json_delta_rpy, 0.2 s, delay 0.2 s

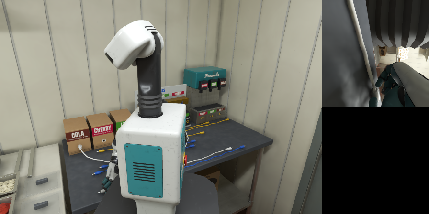R 299 -238 5, 56 47 -68, -64 77 0, 11, tips 17 28 107, 17 66 108, 6 43 74, -10 40 66, -21 39 59. Base. Camera -130 497 753, 18 -92 -35, -98 -19 0

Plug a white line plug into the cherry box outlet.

{"arm": {"position": {"x": 0.0, "y": -0.1, "z": 0.6}, "grip": 0.05, "thumb": {"thumb_x": -0.9, "thumb_y": 5.4, "thumb_z": -0.1}, "index": {"index_x": 0.0, "index_y": -4.9, "index_z": 0.0}}}
